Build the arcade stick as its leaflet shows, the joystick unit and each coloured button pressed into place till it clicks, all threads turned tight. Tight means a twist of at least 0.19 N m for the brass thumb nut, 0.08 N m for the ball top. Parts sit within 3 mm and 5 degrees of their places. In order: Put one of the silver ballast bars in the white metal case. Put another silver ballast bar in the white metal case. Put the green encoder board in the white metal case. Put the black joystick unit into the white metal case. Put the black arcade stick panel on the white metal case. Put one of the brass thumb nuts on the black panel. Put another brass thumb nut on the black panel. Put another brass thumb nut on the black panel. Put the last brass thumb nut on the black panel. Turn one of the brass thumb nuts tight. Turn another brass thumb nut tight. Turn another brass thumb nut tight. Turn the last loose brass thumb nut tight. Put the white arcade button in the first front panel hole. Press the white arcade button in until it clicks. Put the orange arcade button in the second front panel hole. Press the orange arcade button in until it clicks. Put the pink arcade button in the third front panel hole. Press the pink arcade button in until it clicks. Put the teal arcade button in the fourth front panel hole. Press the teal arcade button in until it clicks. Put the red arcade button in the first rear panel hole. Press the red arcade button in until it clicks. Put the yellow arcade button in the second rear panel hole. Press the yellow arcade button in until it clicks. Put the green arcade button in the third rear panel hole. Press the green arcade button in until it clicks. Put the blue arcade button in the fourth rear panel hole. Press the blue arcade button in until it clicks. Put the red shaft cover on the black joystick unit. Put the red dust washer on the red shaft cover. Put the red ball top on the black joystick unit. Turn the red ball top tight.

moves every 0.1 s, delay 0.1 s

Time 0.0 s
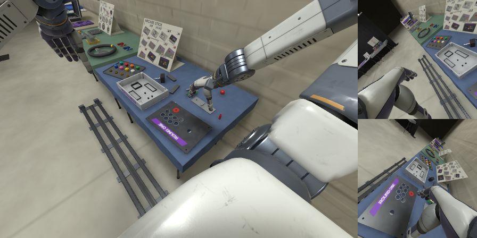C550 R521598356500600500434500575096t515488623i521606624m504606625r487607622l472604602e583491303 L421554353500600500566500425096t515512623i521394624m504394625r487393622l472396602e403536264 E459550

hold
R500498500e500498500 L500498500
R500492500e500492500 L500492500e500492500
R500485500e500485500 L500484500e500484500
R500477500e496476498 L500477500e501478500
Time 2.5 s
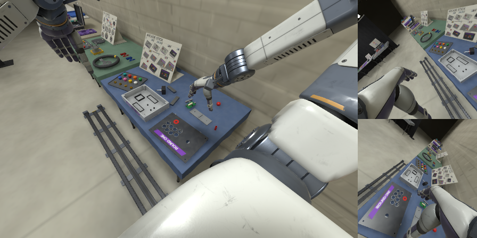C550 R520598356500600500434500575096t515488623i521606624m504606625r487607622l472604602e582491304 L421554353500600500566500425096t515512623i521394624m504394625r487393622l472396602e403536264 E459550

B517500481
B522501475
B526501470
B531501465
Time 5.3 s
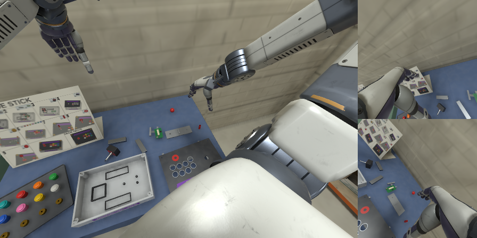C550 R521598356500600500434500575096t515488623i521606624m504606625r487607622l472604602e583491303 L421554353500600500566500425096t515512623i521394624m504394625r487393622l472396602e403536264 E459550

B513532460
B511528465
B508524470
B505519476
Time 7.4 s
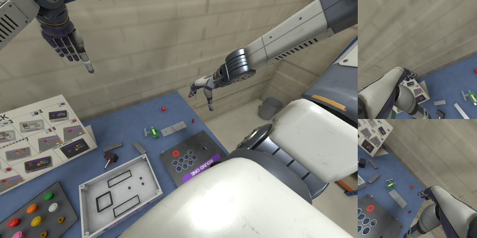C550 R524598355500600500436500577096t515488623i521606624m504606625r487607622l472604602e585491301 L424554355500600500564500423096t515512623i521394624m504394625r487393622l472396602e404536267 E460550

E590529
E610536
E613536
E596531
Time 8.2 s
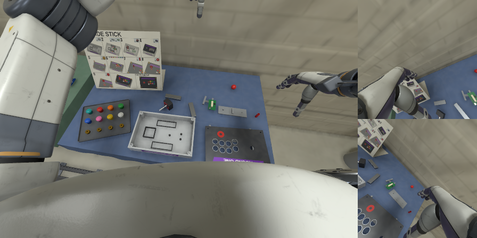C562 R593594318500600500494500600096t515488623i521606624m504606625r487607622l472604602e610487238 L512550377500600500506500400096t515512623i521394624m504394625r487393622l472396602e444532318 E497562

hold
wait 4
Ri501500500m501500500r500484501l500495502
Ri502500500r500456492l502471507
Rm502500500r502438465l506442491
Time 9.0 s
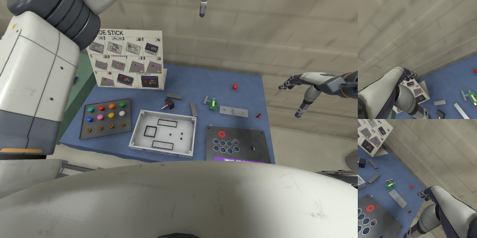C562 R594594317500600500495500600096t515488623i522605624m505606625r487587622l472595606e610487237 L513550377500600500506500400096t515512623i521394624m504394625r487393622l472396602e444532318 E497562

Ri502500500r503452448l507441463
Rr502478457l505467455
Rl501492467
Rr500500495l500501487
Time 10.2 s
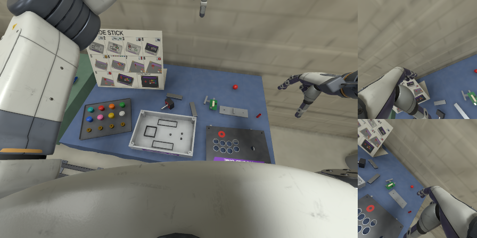C562 R594594317500600500495500600096t515488623i524605624m506606625r490540567l479539560e617495232 L513550377500600500506500400096t515512623i521394624m504394625r487393622l472396602e444532318 E497562

Re520531485
Re519533487
Re517533488
Re516533490
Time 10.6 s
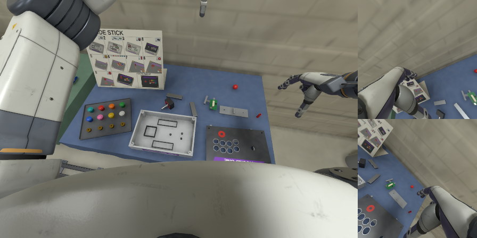C562 R594594317500600500495500600096t515488623i524605624m506606625r490540567l479539560e625507226 L513550377500600500506500400096t515512623i521394624m504394625r487393622l472396602e444532318 E497562

Re514532491
Re512531493
Re511530494
Re509529496
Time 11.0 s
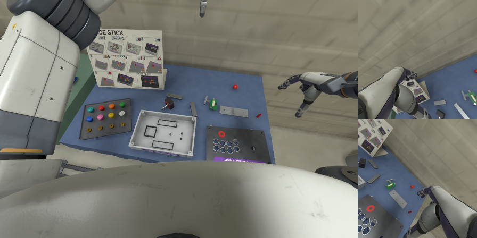C562 R594594317500600500495500600096t515488623i524605624m506606625r490540567l479539560e632523222 L513550377500600500506500400096t515512623i521394624m504394625r487393622l472396602e444532318 E497562

Re508528497
Re507527496
Re506526497
Re505525498
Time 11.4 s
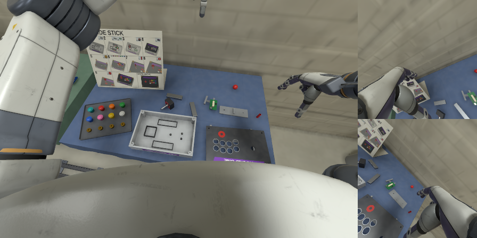C562 R594594317500600500495500600096t515488623i524605624m506606625r490540567l479539560e634534220 L513550377500600500506500400096t515512623i521394624m504394625r487393622l472396602e444532318 E497562

Re504522499
Re503522501
Re503522500
Re502520501
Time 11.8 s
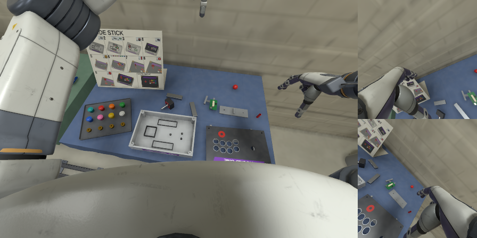C562 R594594317500600500495500600096t515488623i524605624m506606625r490540567l479539560e636543220 L513550377500600500506500400096t515512623i521394624m504394625r487393622l472396602e444532318 E497562

Re502521501
Re502520501
Rt500503501i500496501m500496500e501518502 Le500500500
R497504504500503500500t500512501i500485501m500488500
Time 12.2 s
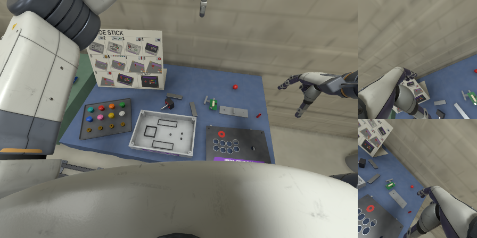C562 R594594317500600500495500600096t515488623i524604625m506606625r490540567l479539560e636551221 L513550377500600500506500400096t515512623i521394624m504394625r487393622l472396602e444532318 E497562

R491510509500506500500m500488500
R483519516500511500500t500513500i500489500m500488500
R477527523500515500500t500511500i500489500m500488500
R473532529500518500500t500513500i500488500m500488500
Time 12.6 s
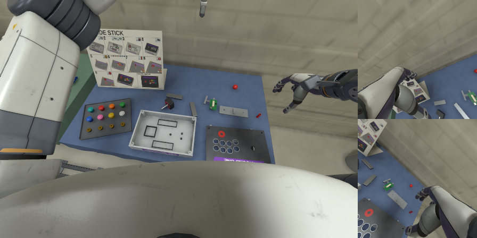C562 R589600322500600500506500600073t515502624i524589626m506592625r490540567l479539560e638551228 L513550377500600500506500400096t515512623i521394624m504394625r487393622l472396602e444532318 E497562

R471534530500519500500t500513500i500489500m500488500
R470534530500520500500t500504500i500500499m500499500r500500499
R469534529500520500500t501517498i499494499m500492498r500500498l500501498
R469534529500521500500t500503500i500498500m500496500r500500499l500501500
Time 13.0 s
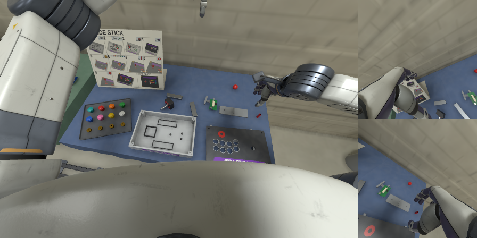C562 R576615335500600500535501594049t515516624i524579625m506581625r490540566l479539559e635554264 L513550377500600500506500400096t515512623i521394624m504394625r487393622l472396602e444532318 E497562

R468534527500521499500t500503500m500497500
R466535526501521499500t499495501m500500501r500500501l500500501e463520568
R466534524501520500500e460520559
R465535522500520500500e455520554
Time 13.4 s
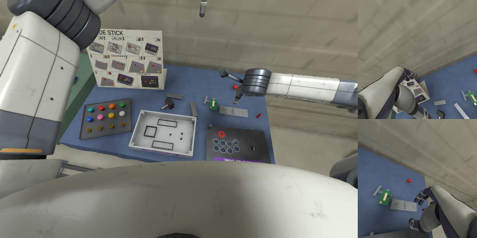C562 R562629346500600500561500580044t515518625i524576625m506577625r490540566l479539560e621562291 L513550377500600500506500400096t515512623i521394624m504394625r487393622l472396602e444532318 E497562

R464535519500521500500e453523547
R462535518500521500500e449527541
R462535517500520500500e448528534
R462534515500520500500
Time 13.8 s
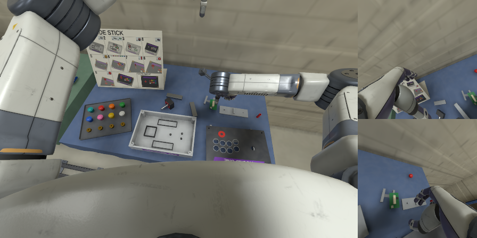C562 R548643353500600500581500559044t515517625i524576625m506577625r490540566l479539560e601572309 L513550377500600500506500400096t515512623i521394624m504394625r487393622l472396602e444532318 E497562

R461535513501520500500
R460535512501520500500
R461534512500520500500
R462534512500520500500e440524508
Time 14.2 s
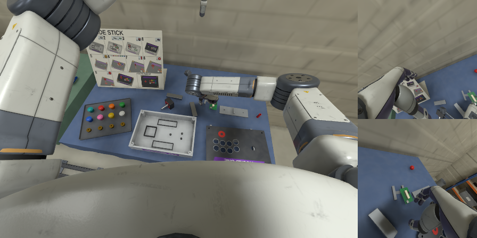C562 R534656358500600500593500537044t515517625i524576625m506577625r490540566l479539560e584582314 L513550377500600500506500400096t515512623i521394624m504394625r487393622l472396602e444532318 E497562

R465533511500518500500
R475528508501513500500
R487523504501507500500
R496514501
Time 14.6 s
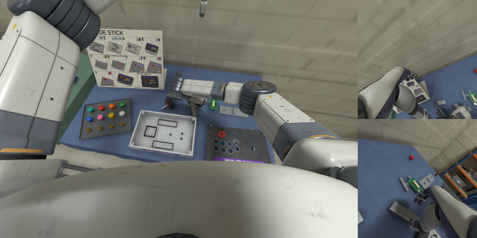C562 R521668362500600500599500515044t515517625i524576625m506577625r490540566l479539560e562591316 L513550377500600500506500400096t515512623i521394624m504394625r487393622l472396602e445532318 E497562

R499506500
R501501500500500500500
hold
hold
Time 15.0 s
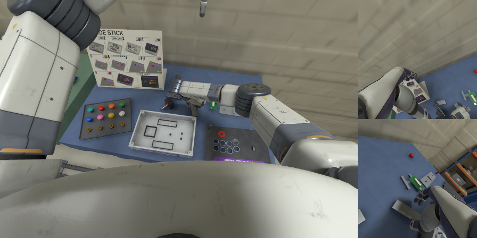C562 R521671362500600500599500514044t515517625i524576625m506577625r490540566l479539560e558593315 L513550377500600500506500400096t515512623i521394624m504394625r487393622l472396602e444532318 E497562

hold
hold
R500508503500498500500
R500516505500497500500
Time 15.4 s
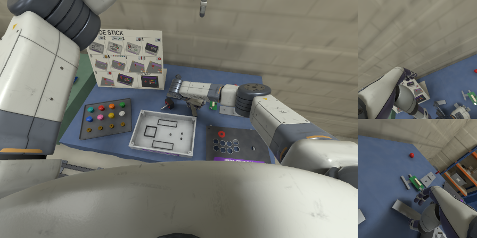C562 R521672362500600500599500515044t515517625i524576625m506577625r490540566l479539560e558593315 L513550377500600500506500400096t515512623i521394624m504394625r487393622l472396602e444532318 E497562

R499521503
R499519501
R500513500
hold
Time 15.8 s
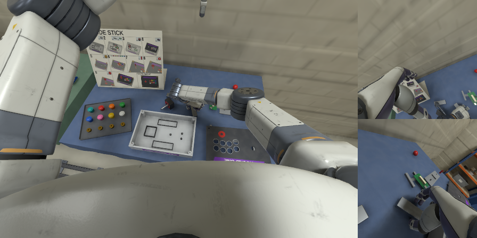C562 R521679363500600500599500517044t515517625i524576625m506577625r490540566l479539560e554596313 L513550377500600500506500400096t515512623i521394624m504394625r487393622l472396602e445532318 E497562

hold
Rt500507500i500494500m500494500
Rt500513500i500488500m500488500
Rt500513500i500488500m500488500
Rt500511500i500488500m500488500
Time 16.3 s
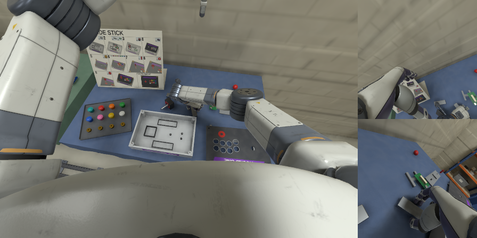C562 R521679363500600500599500517028t515525625i524569626m506569626r490540566l479539560e554596313 L513550377500600500506500400096t515512623i521394624m504394625r487393622l472396602e444532318 E497562

Rt501505498i499497499m500499499r500500499l500500499
Rt502515495i498494498m500496497r500500497l500500497
Rt503524491i498491496m500492495l501500497
Rt502522492r500500497
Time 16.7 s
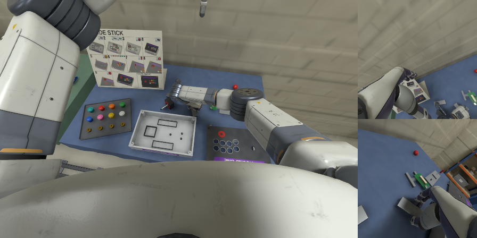C562 R520679363500600500599500517025t515527624i524567626m506568625r490540564l478539558e554596313 L513550377500600500506500400096t515512623i521394624m504394625r487393622l472396602e444532318 E497562

Rt502523493i499486496m499488496r500500497l501501498
Rl501500498
Rr500500497l500500498
Rr500500497l500500498
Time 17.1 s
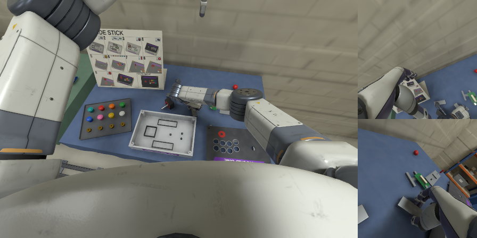C562 R520679363500600500599500517024t515527624i524567625m506567625r490540561l479540555e554596313 L513550377500600500506500400096t515512623i521394624m504394625r487393622l472396602e444532318 E497562

hold
Ri498488497m500489496r500501497l500501498
R500494500
R500484500
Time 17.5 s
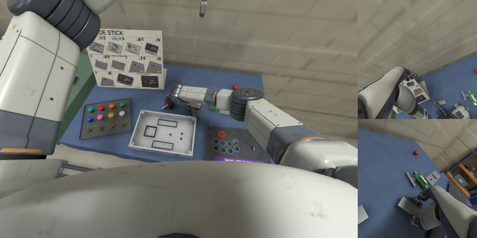C562 R521679363500600500599500517024t515527624i524567626m506567625r490540558l479540553e555596313 L513550377500600500506500400096t515512623i521394624m504394625r487393622l472396602e444532318 E497562

R498469498500498500500i498487496r500501499l500501499e515484508
R495453495500496501500e520478511
R490449487499492501500e522478510
R482454477499486502500r499501499l500500499e517482508
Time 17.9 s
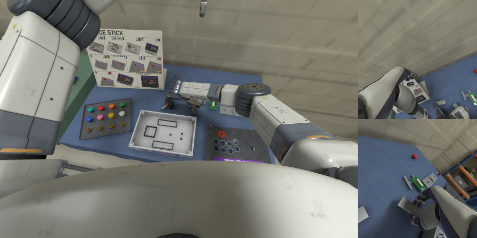C562 R519666361499600500598501521024t515527624i524567626m506567625r490541557l478542552e562589317 L513550376500600500506500400096t515512623i521394624m504394625r487393622l472396602e444532318 E497562

R474467467498480502500e512488504
R469480461497476502500e505493502
R466490456496474502500e499498501
R465495456497473503500e494500501
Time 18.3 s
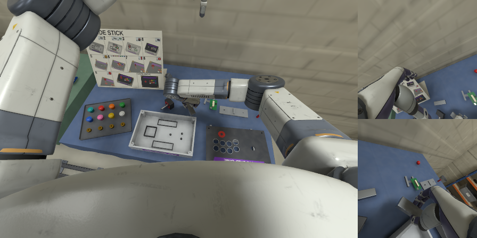C562 R510655350497600497590503544024t515527624i524567626m506567625r490542556l478541551e565586318 L513550377500600500506500400096t515512623i521394624m504394625r487393622l472396602e444532318 E497562

R465498456497473503500e491501501
R465499455496473503500e488502501
R465499456496473503500e485502501
R465498456497473503500e482501501
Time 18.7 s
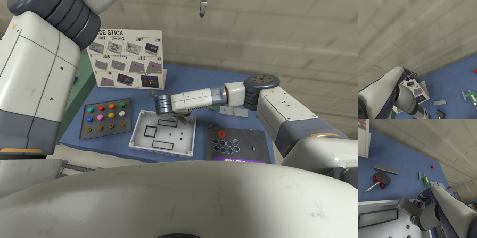C562 R494654329496599491564510577024t515527624i524567626m506567625r490542556l478541551e560586318 L513550377500600500506500400096t515512623i521394624m504394625r487393622l472396602e444532318 E497562

R464499456497473503500e479501500
R465500456497473503500e478502499
R468510460497475503500e478506497
R475525468497480503500e481512494
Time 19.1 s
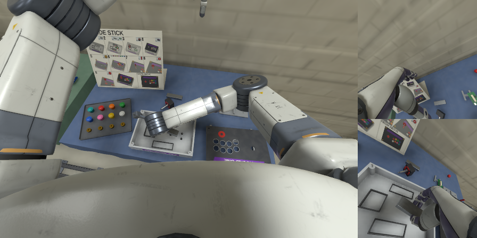C562 R482654314496599486534514593024t515527624i524567626m506567625r490542556l478541551e553587318 L513550377500600500506500400096t515512623i521394624m504394625r487393622l472396602e444532318 E497562

R484533480498488502500e487515492
R493530491499495501500e493514492
R498520497e497509494
hold
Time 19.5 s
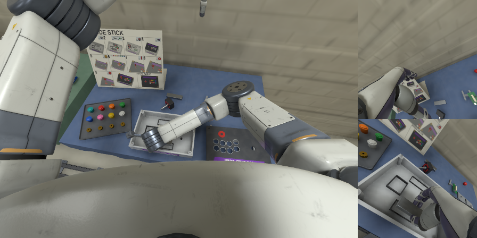C562 R475667304497598483515517597024t515527624i524567626m506567625r490542556l478541551e547593315 L513550377500600500506500400096t515512623i521394624m504394625r487393622l472396602e445532318 E497562

R500501500
hold
hold
hold
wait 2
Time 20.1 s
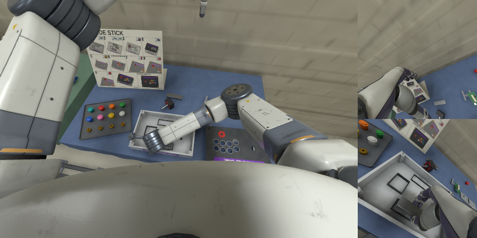C562 R474668304497598483515517597024t515527624i524567626m506567625r490542556l478541551e547594314 L513550377500600500506500400096t515512623i521394624m504394625r487393622l472396602e444532318 E497562

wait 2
R500505500499499495500
R500512500499499491500
R500517500499500493500
R499516500500500497500
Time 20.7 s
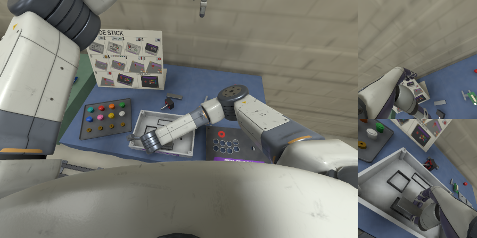C562 R475672304504598482516517597024t515527624i524567626m506567625r490542556l478541551e545595314 L513550377500600500506500400096t515512623i521394624m504394625r487393622l472396602e444532318 E497562

R499510501
R498504500500500502500
R499502500501500505500
R502503500501500508500
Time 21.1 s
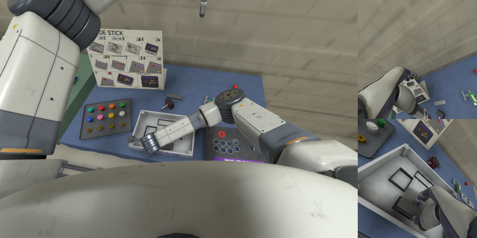C562 R474676304503598482515517597024t514527624i524567626m506567625r490542556l478541551e544597312 L513550377500600500506500400096t515512623i521394624m504394625r487393622l472396602e444532318 E497562

R502503500501500506500
hold
hold
hold
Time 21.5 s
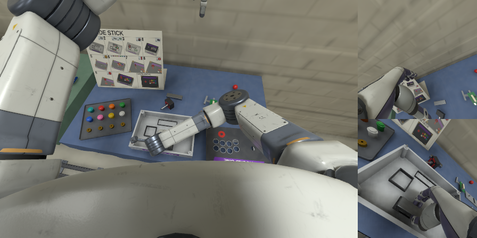C562 R474677304498598483514517597024t514527624i524567626m506567625r490542556l478541551e546598312 L513550377500600500506500400096t515512623i521394624m504394625r487393622l472396602e444532318 E497562

R500500500t502518495i499491497m500491497r500501500
Rt501506499i500497499m500497499e499497502
Rt500499500i500501500m500501500r500499500
Rt500497500i500503500m500503500r500499500
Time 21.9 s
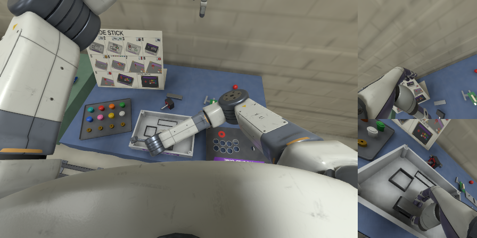C562 R474677304498599483514517597027t515525625i524567625m506567626r490542556l478541551e546597312 L513550377500600500506500400096t515512623i521394624m504394625r487393622l472396602e444532318 E497562

Rt500497499i500504500m500504500
Rm500503500
Rr500499502l500499502
Rr500499506l500499503
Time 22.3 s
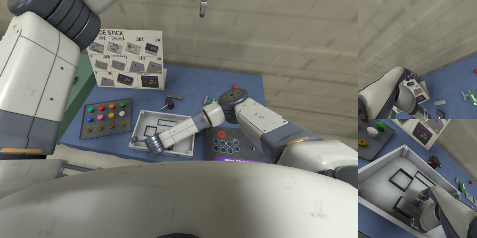C562 R474677304498599483514517597033t515523624i524571625m506571625r490541556l478541551e546597312 L513550377500600500506500400096t515512623i521394624m504394625r487393622l472396602e444532318 E497562

Rl501498506
Rt500501501i500499500l501500504
Rr500500502l501500502
Rr500500502l500500502
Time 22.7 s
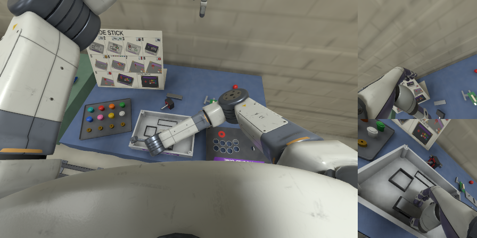C562 R474677304498598483514517597032t515523625i524570625m506571625r490540562l478540556e546597312 L513550377500600500506500400096t515512623i521394624m504394625r487393622l472396602e444532318 E497562

Rr500500502
Rr500500502
R500494501r500500502l500500502
R501484502r500500502l501500501
R501470505t500494500i500506500m500506500l501500501
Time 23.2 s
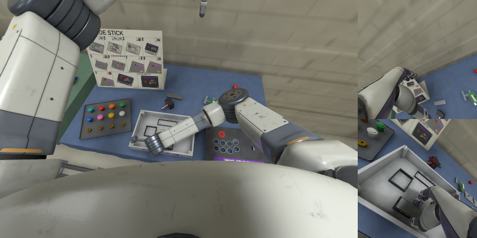C562 R475674304498599483514517597032t515523625i524570625m506571625r490540565l478539559e547596313 L513550377500600500506500400096t515512623i521394624m504394625r487393622l472396602e444532318 E497562

R502458510e507477514
R504460523501501500500
R507476539503501500500
R510492551504501499500e515483508
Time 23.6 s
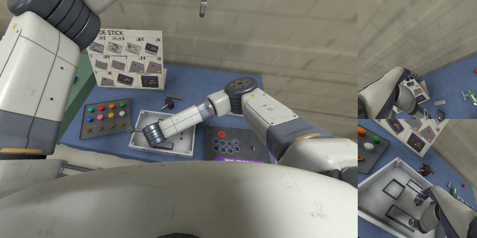C562 R476660313497599485515515598043t515518625i524576625m506576625r490540566l479539559e551588318 L513550377500600500506500400096t515512623i521394624m504394625r487393622l472396602e444532318 E497562

R512500556504501499500e513485507
R511502557504502499500e511488505
R511503557504502499500e509490504
R511502556504502499500e506491503
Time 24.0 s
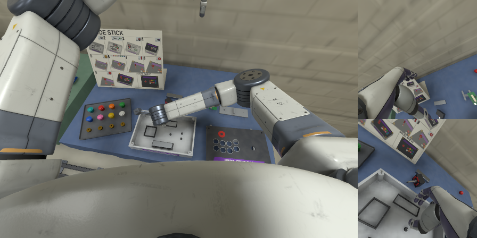C562 R480661336499599490518510598043t515518625i524576625m506576625r490540566l479539559e555582320 L513550377500600500506500400096t515512623i521394624m504394625r487393622l472396602e444532318 E497562

R511503556505502500500e503492503
R511503556505501500500
R512503556505501499500
R512503556505502499500
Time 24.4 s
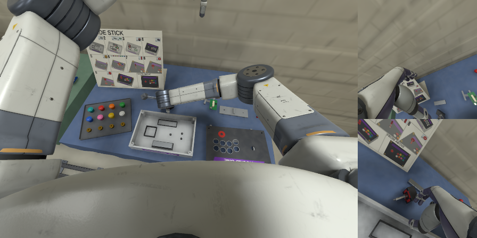C562 R485662359500600496520504598043t515518625i524576625m506576625r490540566l479539559e556580321 L513550377500600500506500400096t515512623i521394624m504394625r487393622l472396602e444532318 E497562

R511503556505502499500e489499501
R510506554504501500500e486501500
R510510553504501500500e481505498
R508516540504501500500
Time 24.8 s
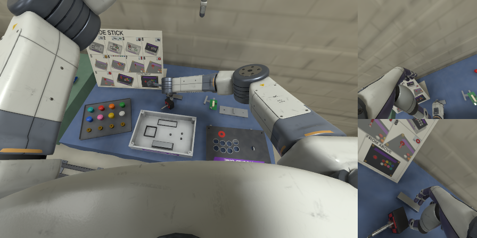C562 R489664379500600500521500598044t515518625i524576625m506576625r490540566l479539559e552580321 L513550377500600500506500400096t515512623i521394624m504394625r487393622l472396602e444532318 E497562

R504521522
R501519507
R499511501
hold
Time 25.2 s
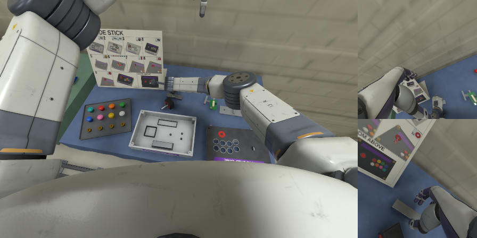C562 R491671388500600503522497598044t515518625i524576625m506577625r490540566l479539559e546585319 L513550377500600500506500400096t515512623i521394624m504394625r487393622l472396602e444532318 E497562

hold
hold
hold
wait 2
R498509501
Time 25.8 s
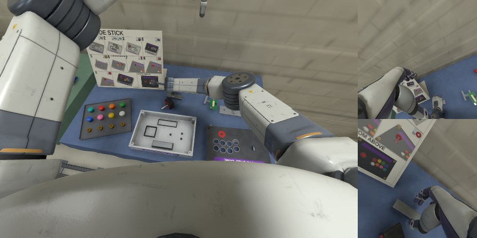C562 R490671388500600503522497597044t515518625i524576625m506577625r490540566l479539559e545585319 L513550377500600500506500400096t515512623i521394624m504394625r487393622l472396602e444532318 E497562

R496517502
R495521501e483519489
R498518501e487519489
R500513500e492513492
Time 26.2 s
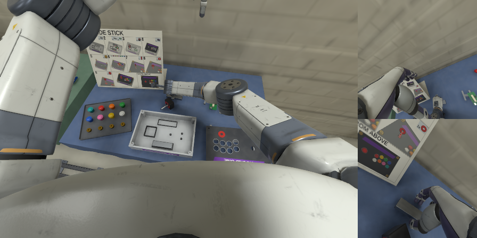C562 R489678389500600503522497598044t515518625i524576625m506577625r490540566l479539559e540592315 L513550377500600500506500400096t515512623i521394624m504394625r487393622l472396602e445532318 E497562

hold
hold
Rt500509500i500494500m500494500
Rt500515500i500488500m500488500
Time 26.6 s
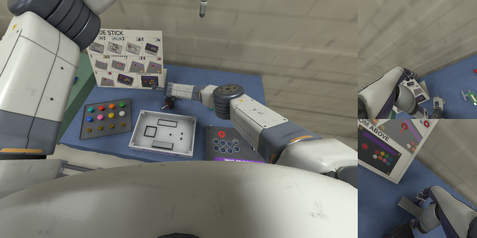C562 R489680389500600503522497597041t515519625i524575625m506575625r490540566l479539559e539593314 L513550377500600500506500400096t515512623i521394624m504394625r487393622l472396602e444532318 E497562

R500500500t500515500i500488500m500488500
Rt500507500i500489500m500488500
Rt501506498i499497499m500498499
Rt502515494i498493497m499494496r500500498l500500498
